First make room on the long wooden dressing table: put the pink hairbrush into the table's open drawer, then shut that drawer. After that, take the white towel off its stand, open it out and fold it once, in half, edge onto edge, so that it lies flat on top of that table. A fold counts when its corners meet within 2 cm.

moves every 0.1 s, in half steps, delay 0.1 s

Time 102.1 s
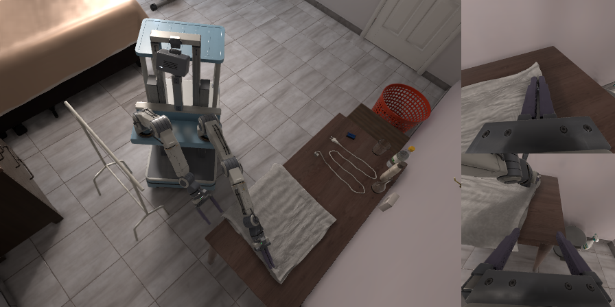C559 R523859364563549440433495426078e449781449 L596867306546538420413503451004e538827424

hold
L500504500
hold
hold
L500500500
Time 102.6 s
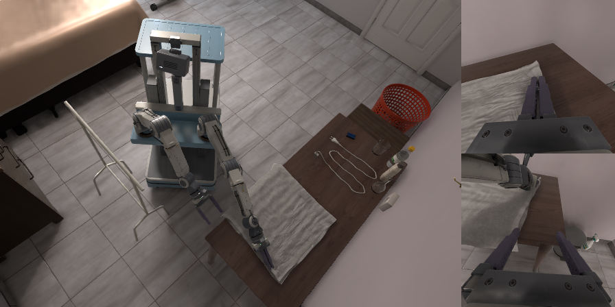C559 R523859364563549440433495426078e449781449 L595869306546538420413503451004e538829423

hold
hold
L500506500
L501510499499500499530
L501512499
hold
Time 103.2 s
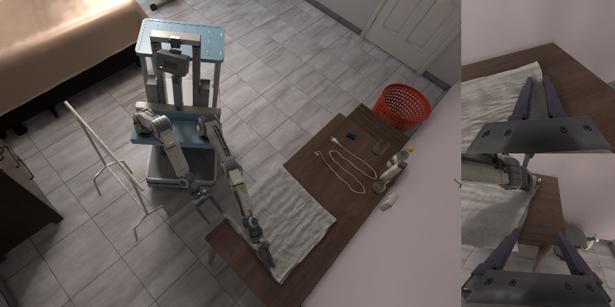C559 R523859364563549440433495426078e449781449 L596871306546537420413504451034e538830423

L500502500500500500500
hold
hold
L501496501
L499486504501498501500
L499472510501494501500
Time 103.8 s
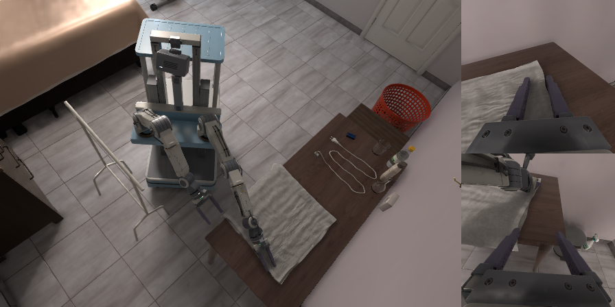C559 R523859364563549440433495426078e449781449 L596871306546538420413503451034e538830423

L498458514504492501500
L498452523506490503516
L502460535510488504500
L510476551514484505521
L518496566519482507500
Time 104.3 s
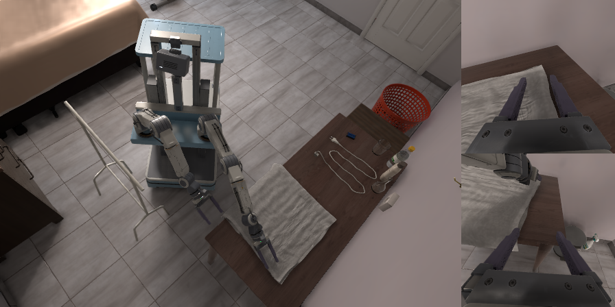C559 R523859364563549440433495426078e449781449 L596863310551541424416504446065e537820424

L522510573520482508509
L522516570519484507500
L517514555514488505500
L511510535
hold
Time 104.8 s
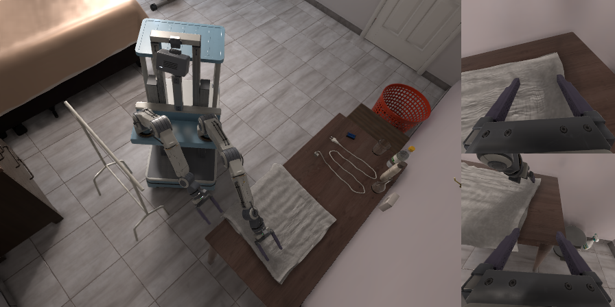C559 R523859364563549440433495426078e449781449 L600865323556552435422507438080e537808428

hold
hold
hold
R512504490499498499500
R528508477497494497500
R548516457494490497500
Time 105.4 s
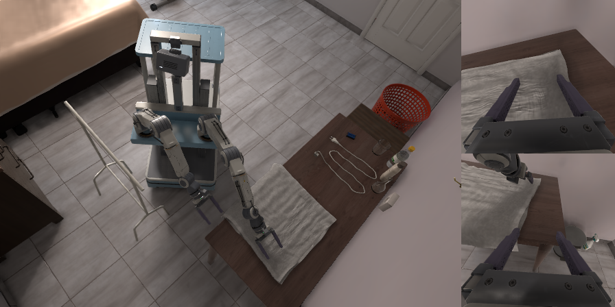C559 R524859364563549440433495425078e449782449 L600865324556553436422508437080e537807428

R563520444493486496500
R573522434490484496500
R576524431489484495500
R573524434489484495500
R565524443490486496500
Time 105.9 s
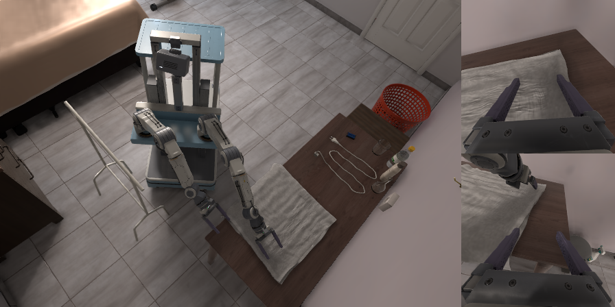C559 R538863352571544445441493419078e456800438 L600865324556553436422508437080e537807428

R547526459493490496500 L499510501500500503500
R529528475496494499500 L497520503500502506500
R515532487 L496528504500504508500
R507532496 L496532504502504510500
R506532500 L496532504502504510500
